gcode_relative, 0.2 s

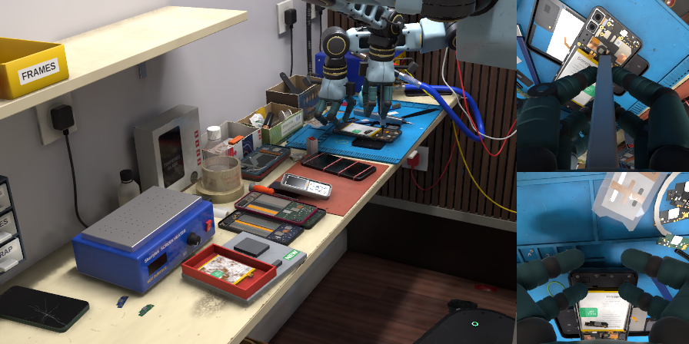R 511 -1 16, 0 0 -100, 23 -97 0, 29, tips 19 -22 109, 19 23 109, -19 23 109, -19 -22 109. L 397 -15 78, 8 5 -100, -75 66 -2, 7, tips 19 13 131, 19 -10 131, -19 -5 130, -19 5 130. Base. Camera -528 1255 645, 66 -62 -42, -70 -71 -5

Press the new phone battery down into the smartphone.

T1 G91 G1 X-0.5 Y-0.2 Z-2.2 A0.0 B0.0 C0.0 S29.1
T2 G91 G1 X0.0 Y0.0 Z0.0 A0.0 B0.0 C0.0 S0.0
